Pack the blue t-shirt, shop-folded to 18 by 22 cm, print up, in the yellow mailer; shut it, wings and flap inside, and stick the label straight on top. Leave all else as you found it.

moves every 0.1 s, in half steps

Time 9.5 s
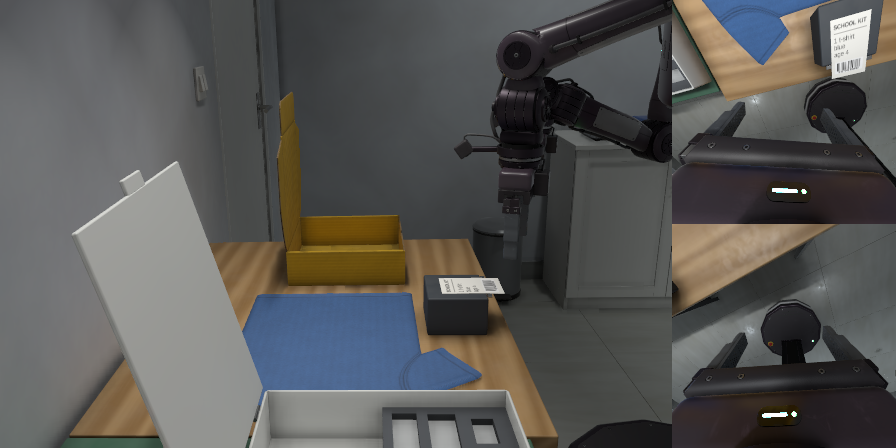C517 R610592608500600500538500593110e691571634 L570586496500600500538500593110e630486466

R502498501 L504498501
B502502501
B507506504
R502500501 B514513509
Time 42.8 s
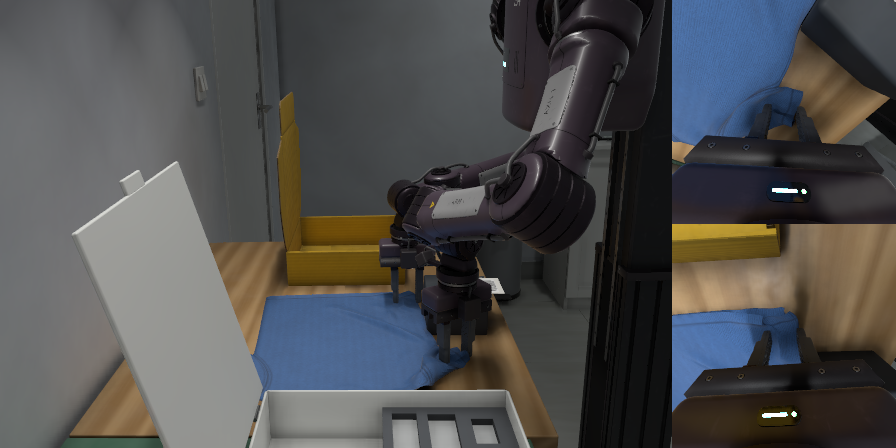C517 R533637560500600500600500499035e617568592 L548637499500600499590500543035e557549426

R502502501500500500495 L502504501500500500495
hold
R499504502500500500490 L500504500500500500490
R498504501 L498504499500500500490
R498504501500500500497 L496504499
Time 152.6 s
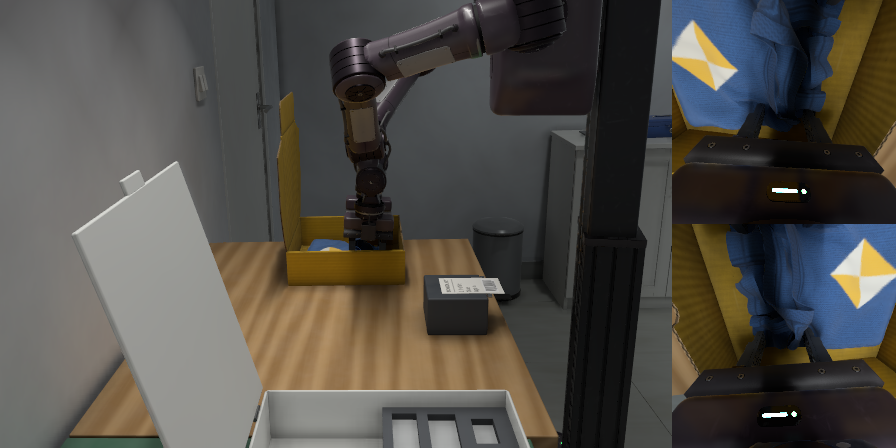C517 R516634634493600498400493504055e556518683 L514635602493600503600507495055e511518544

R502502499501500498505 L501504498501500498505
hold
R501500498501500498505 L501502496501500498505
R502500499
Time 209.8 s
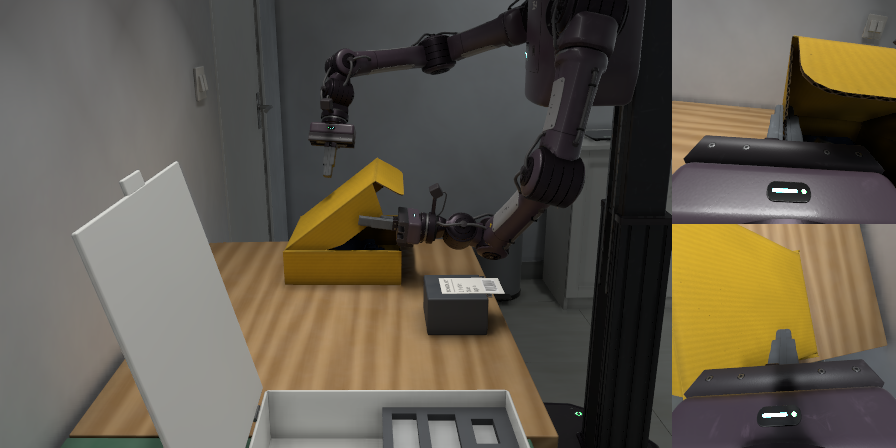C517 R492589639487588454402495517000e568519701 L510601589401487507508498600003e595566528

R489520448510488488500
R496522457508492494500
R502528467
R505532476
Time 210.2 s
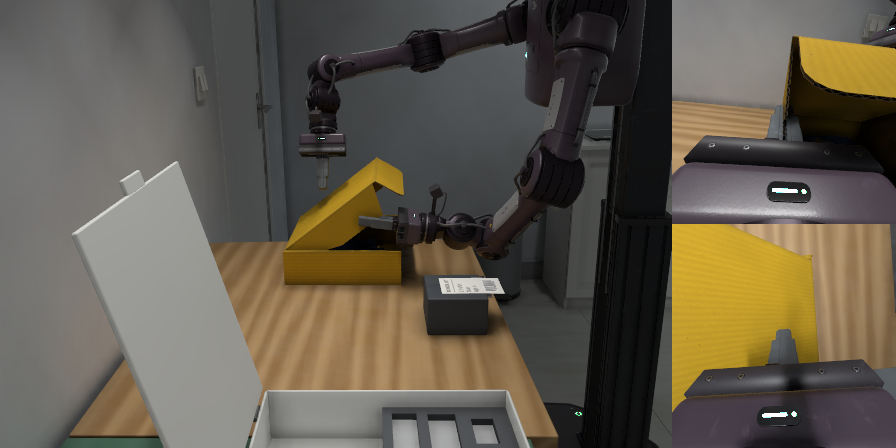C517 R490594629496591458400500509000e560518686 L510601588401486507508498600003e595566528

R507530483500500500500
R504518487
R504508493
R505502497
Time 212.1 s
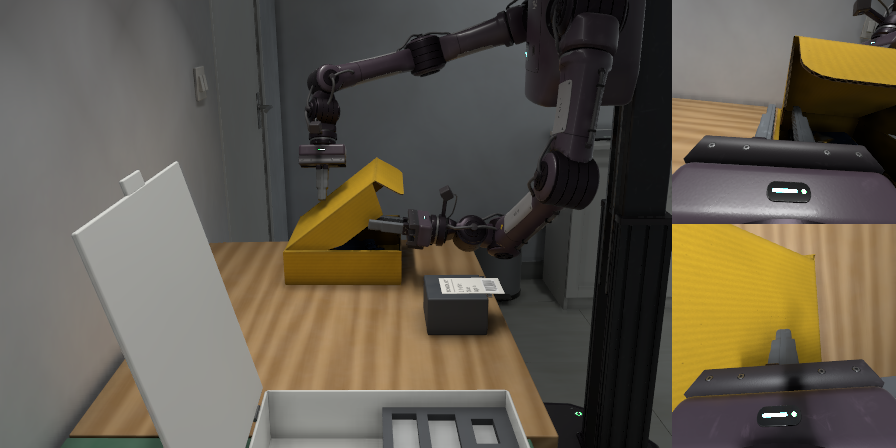C517 R490599626496591458400500509000e560519682 L517602587401487507507498600023e601567527

L545506497e542508500
L545504497e540506498
R504500499 L544502499501500498504e541504496
R506502500 L544502501500500494500e541500489
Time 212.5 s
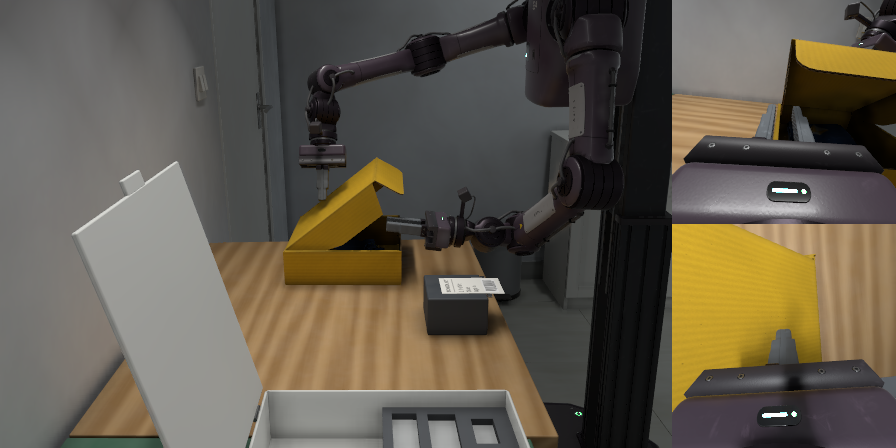C517 R490599626496591458400500509000e560520682 L526603587401488507507497600023e611568526

L547502504498500487506e543496484
R506500502 L550502509498500485500e545494484
R504500499 L548502513498502485503e545494491
R506502500 L545502516496502484500e544494494
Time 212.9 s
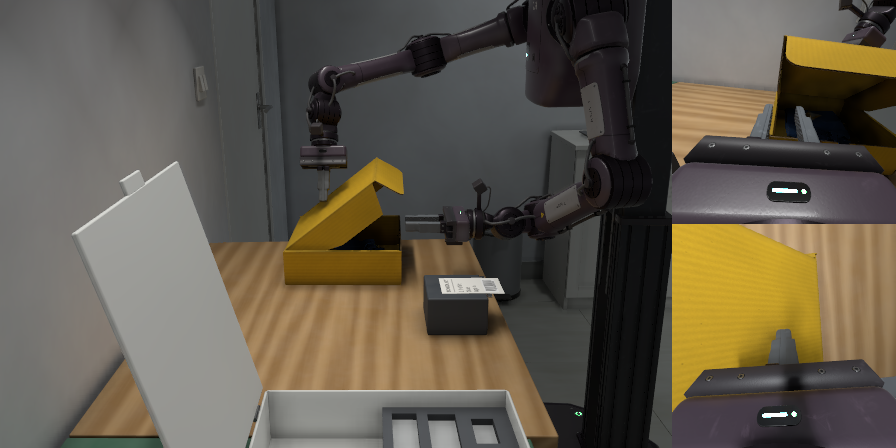C517 R490600626496591458400500509000e560520682 L537604589400500508508498600032e621567523

R506504500 L541502517496500484503e544494501
R506504502499500502500 L536502519498500485500e541496504
R506504500 L527502521498500485500e536496507
R508506500501500502500 L519500520498500485500e524498505
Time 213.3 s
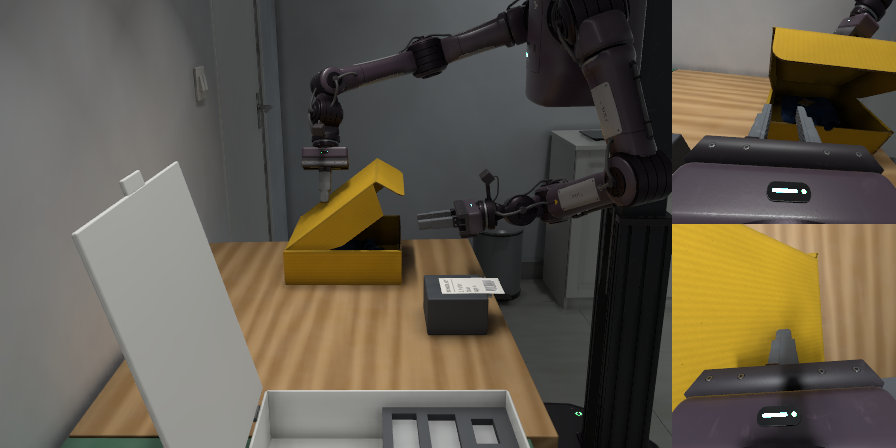C517 R491601626495591458400499509000e561521683 L544604593401513508507499600035e630566524

R508506500501500504500 L516496522499500483504
R508508500 L514492523499502483500
R508508500501500502500 L513488525498502485500
R508510500501500502500 L511484524496500484500
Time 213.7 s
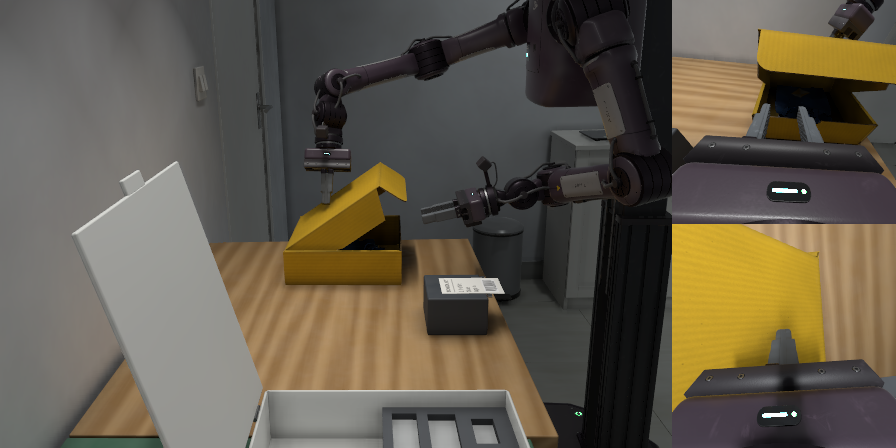C517 R492602626492591458401496509000e562522686 L546603599404525508508499600039e633566525

R508508500499502502500 L511482526496500484504
R508508500501502502500 L510482528499502483500
R508510500501500502500 L508484528499502483500
R508510500501500502500 L508484530498500485500e517506534
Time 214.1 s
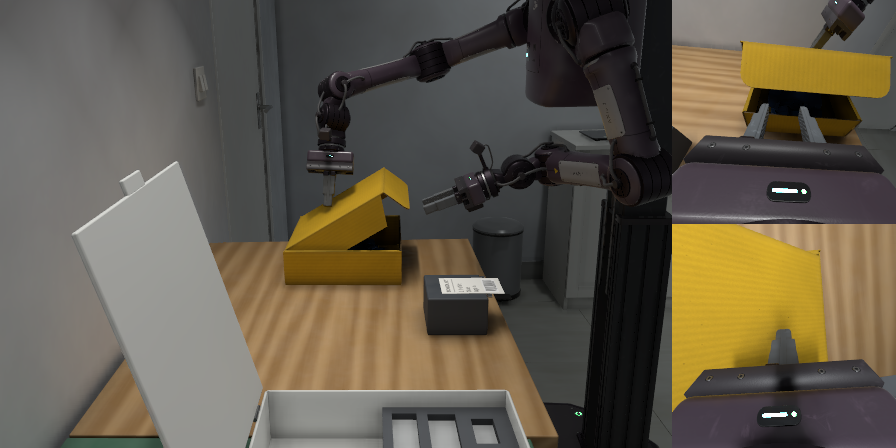C517 R493603626490590458401494510000e563524688 L548599605408537509509500600043e634567529

R506508500501500504500 L506486529498500487504e527504542
R506508500 L499488529499500491500e517504539
R506508500 L491490529
R506508500 L484492526
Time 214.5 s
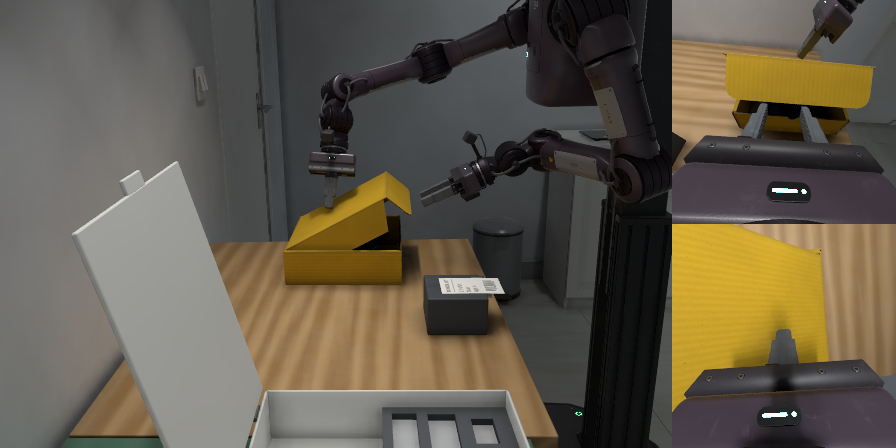C517 R494604626489590458401492510000e564525690 L547597612410543508509500600047e638568537

R504506501501500502500 L480492525
R504504501 L483492522
L486494519500500500503
L488496513
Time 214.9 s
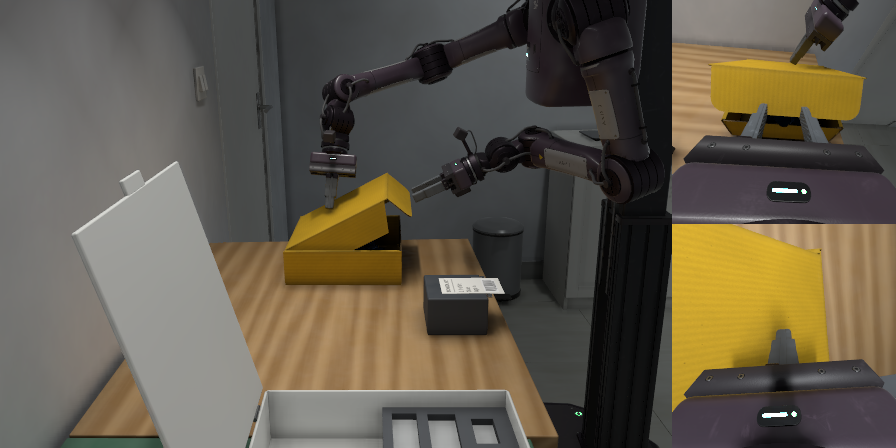C517 R494604626488590458401491510000e565525690 L543595617410542508509500600047e636570543

L491498508
L497498503
L500498500
hold
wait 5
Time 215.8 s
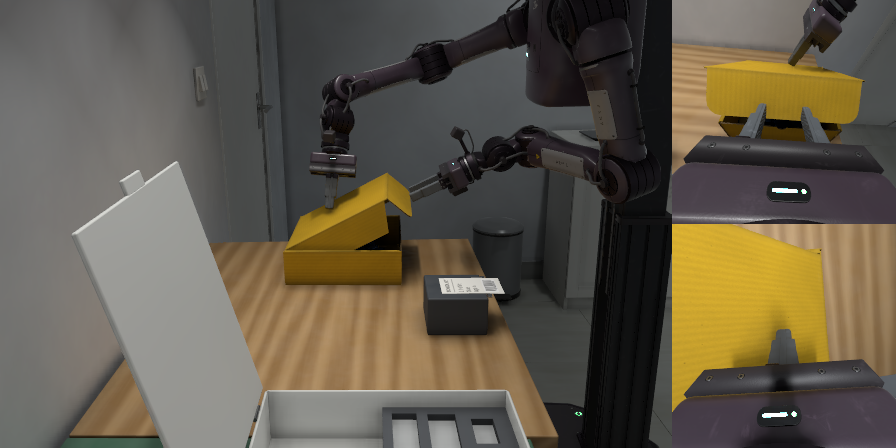C517 R494604626488590458401491510000e565525690 L542595617410542508509500600050e635570545

L498500499
L494500498
hold
L501500498
hold
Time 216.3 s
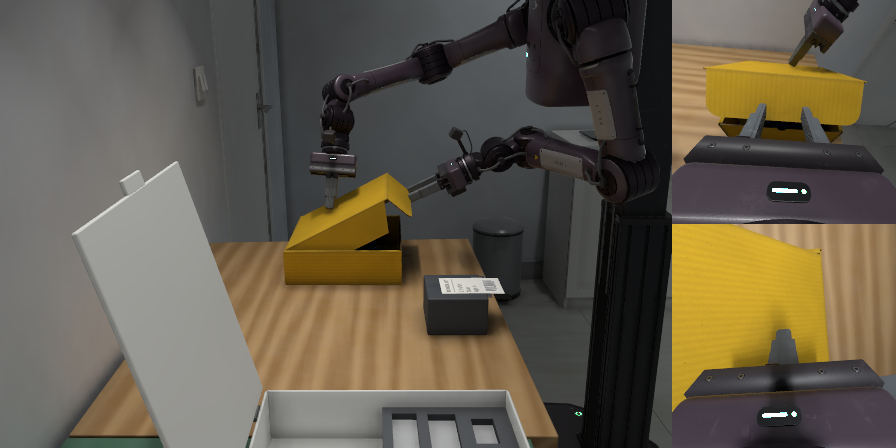C517 R494604626488590458401491510000e565525690 L541595617410542508509500600050e634570545

hold
R504504501 L495494503
R504506501500498500500 L490490505500498500500
L490496505
L493506502
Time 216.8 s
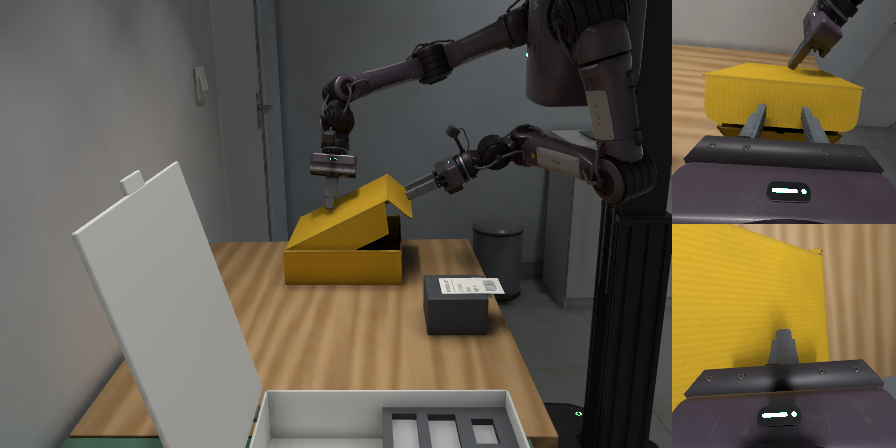C517 R494605626488590458401491510000e565525690 L539594618410543507508500600050e634570547

R504504501502500501500 L494512498
R504506501 L494514498
L496514499
R504506501 L496514499
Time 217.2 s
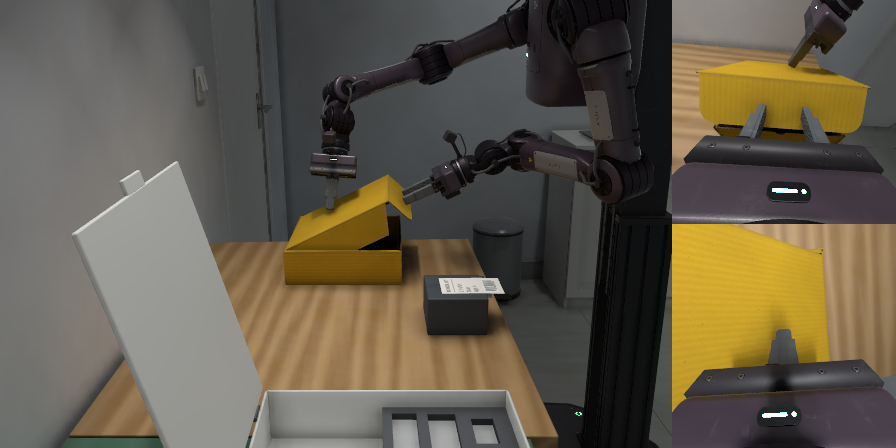C517 R494605626488590458401491509000e565525690 L538598618410543507508500600050e633571547

R504506501501500502500 L496514499
R504506501 L496514499
R504506501 L496514499
R504506501 L494514500
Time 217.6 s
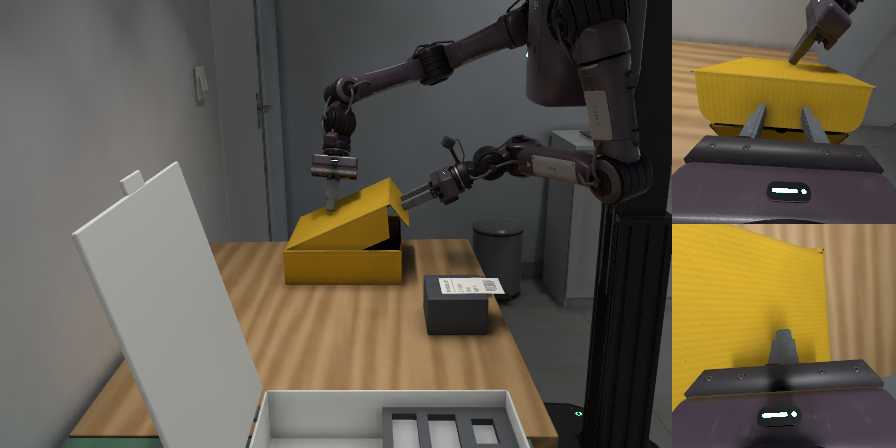C517 R494606625487590458401490509000e565526691 L537601618410543507508500600050e632571547

R504506501501502502500 L494512500
R504506501 L494512500
L494510498
R504506501 L496508499
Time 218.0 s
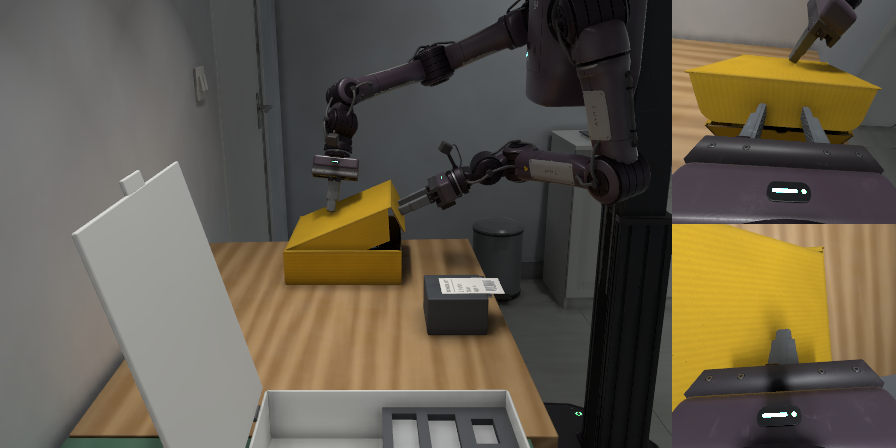C517 R495606626486590458401489510000e566527692 L535604618410542507508500600050e631571547

L496510499
R506506500501500502500 L496510499
R504506499 L496508499
R504504499 L496508499
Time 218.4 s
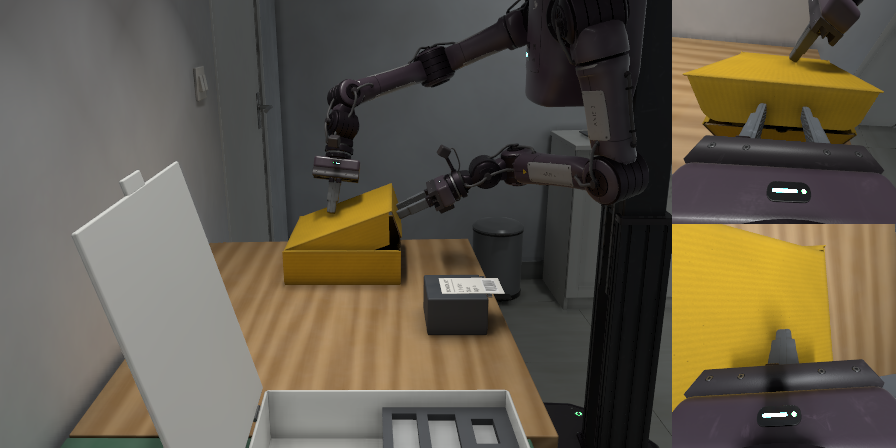C517 R495607626484590459401488511000e567527692 L534606618410542507508500600050e631571547

R504504499 L496508499
R506504500 L496506499
R506504500500500500500
L498500499
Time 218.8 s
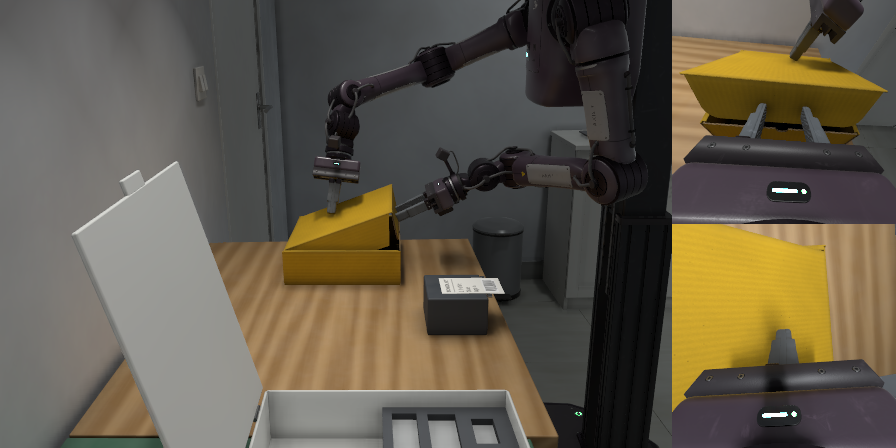C517 R495608626484590459401487511000e567528693 L534607618410543507508500600050e630571548

L498500499
L498500499
hold
hold
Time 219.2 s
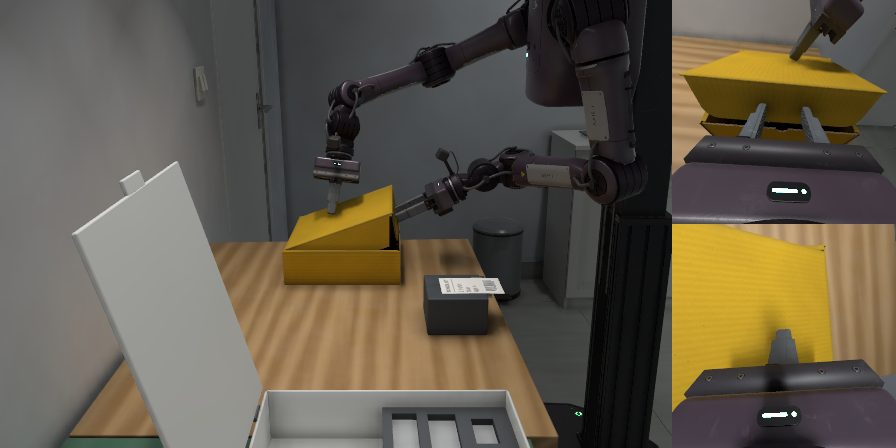C517 R495608626484590459401487511000e567528693 L534607618410543507508500600050e630571548

L498500499
hold
L496500499
R506504500502500501500 L494502498
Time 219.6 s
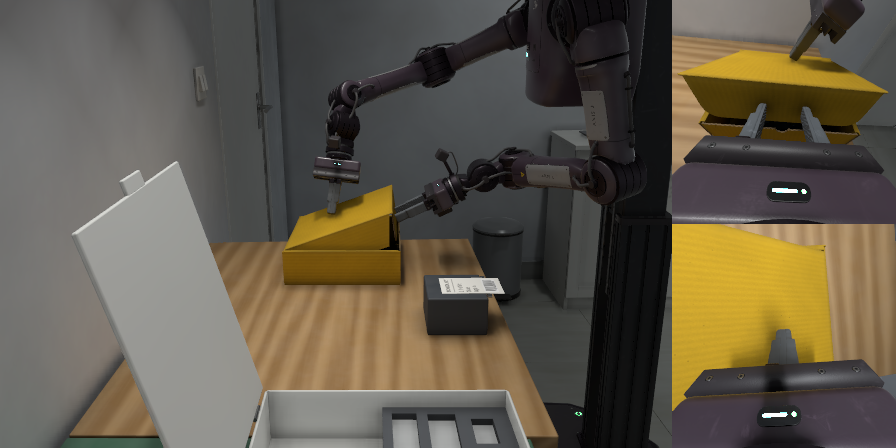C517 R495608626484590459401487511000e567528693 L533608618410543507508500600050e630571548

L494504498
R506506500
R506506500500500500500 L496502499
R506506500 L498506499
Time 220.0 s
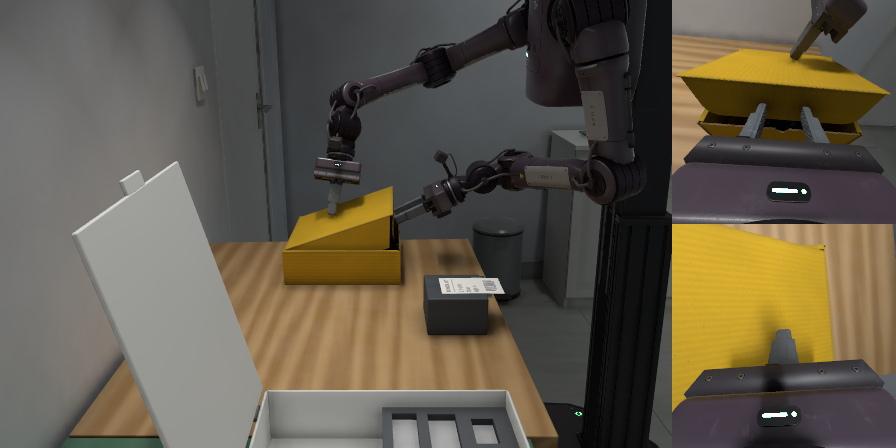C517 R495608626482589459402486511000e568528693 L533609618410543507508500600050e630571548

R506506500 L498506499
R506508500502500501500 L500506500
R506508500 L500506500
R506508500 L501506498
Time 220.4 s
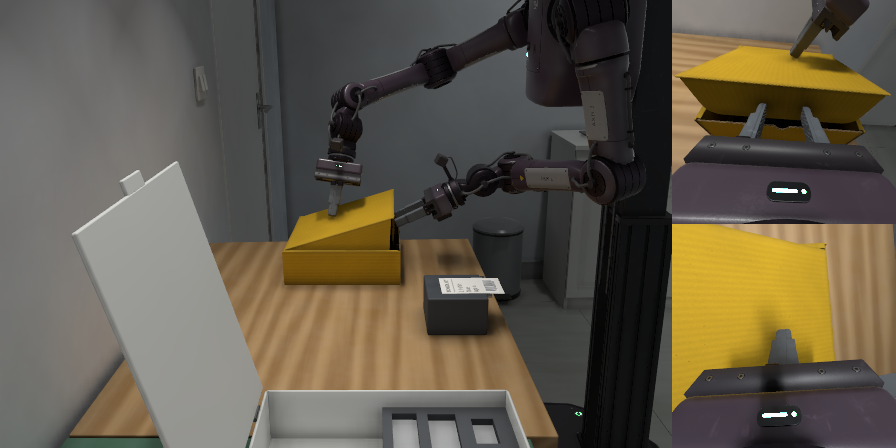C517 R495609626482589459402485511000e568529694 L533611618410543507508500600050e630571548

R506506500499500502500 L499506498
R506508500 L500506500
R506506500502500501500 L500504500
R506506500 L500504500
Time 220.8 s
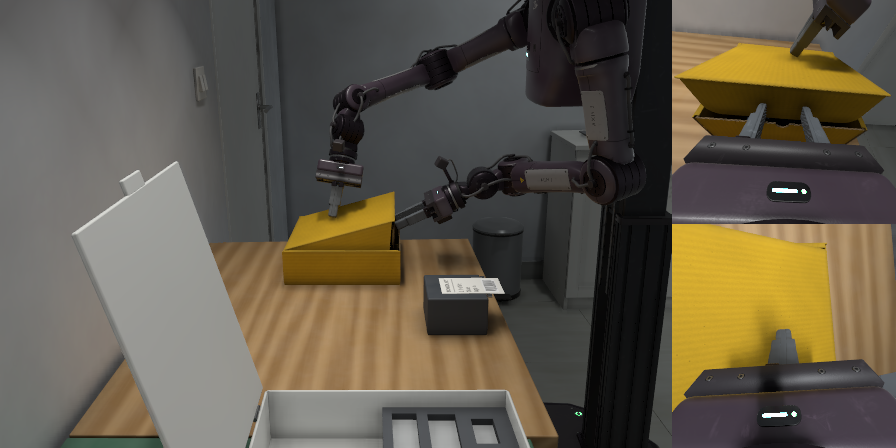C517 R495610626480589459402483511000e569529695 L533612618410543507508500600050e630571548

R504506499
L500500500
R504504499500500500500 L498500499
hold
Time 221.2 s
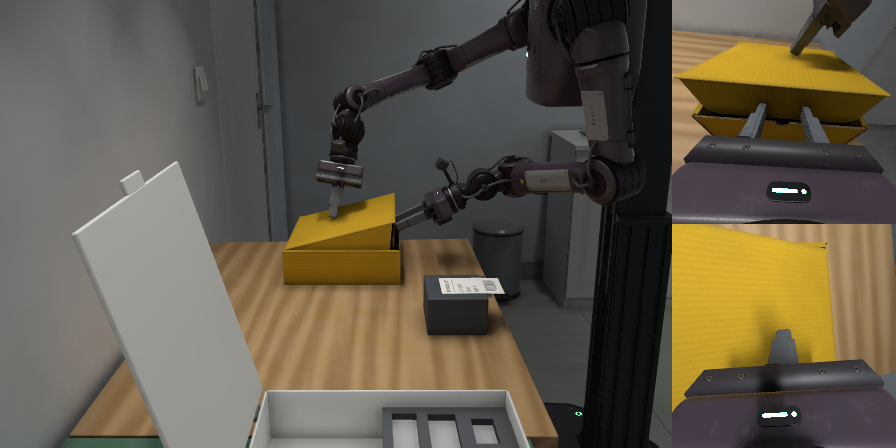C517 R496610626480589459402483512000e569529695 L533613618410543507508500600050e630571548

hold
R504504499
L502496499
R504506499 L505496497
L509496499
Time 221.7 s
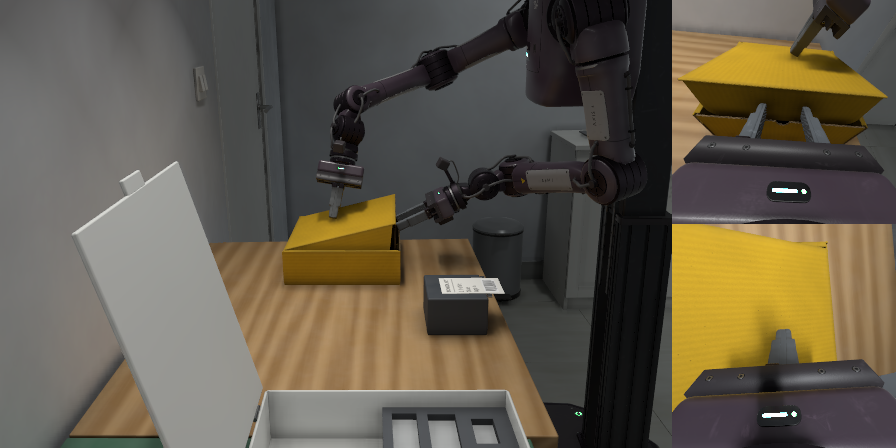C517 R496610626480589459402483511000e569530695 L534613618410543507508500600050e630571548

R504506499502500501500 L511496499e497500497
L511494499
R504506499 L511494497
R504506499500500500500 L513496498
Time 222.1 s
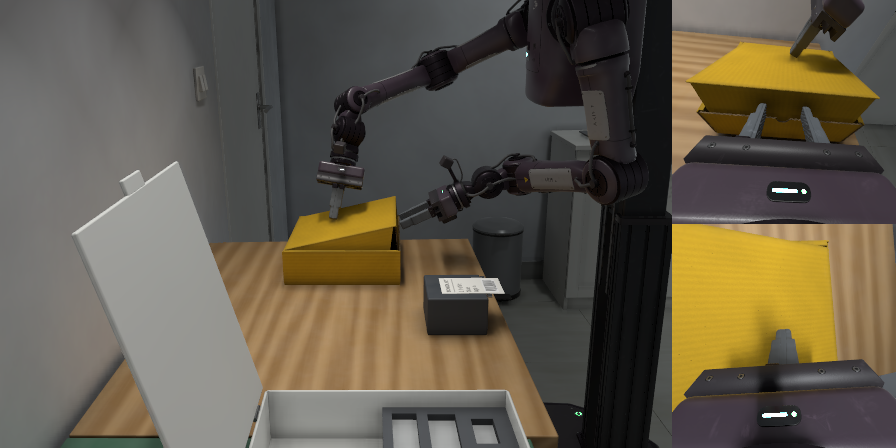C517 R496611626479589459402483511000e569530695 L536612618410543507508500600050e631571547

R504506499499500502500 L513496500
L513494500500500500497
R504504499 L511494497
R504506499502500501500 L511494497
